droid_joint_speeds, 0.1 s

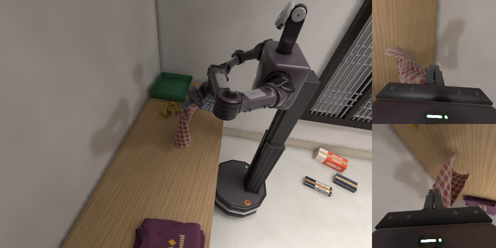R joints 40 47 -64 129 -35 -57 46, 462 -23 365, 67 36 -65, -74 44 -51, 2. L joints 101 44 -99 127 -84 -40 82, 513 160 448, 71 9 -70, 71 -4 71, 2. Torso joints 937. Base. Camera 347 992 1145, 13 -70 -70, -98 -20 2

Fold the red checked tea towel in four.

[0.51, -0.47, 0.25, -0.06, -2.26, -0.08, 1.45, 1.00, 0.25, -0.14, -0.28, 0.07, -0.04, 0.21, 0.26, 1.00, 0.005, 0.000, 0.000, 0.00]
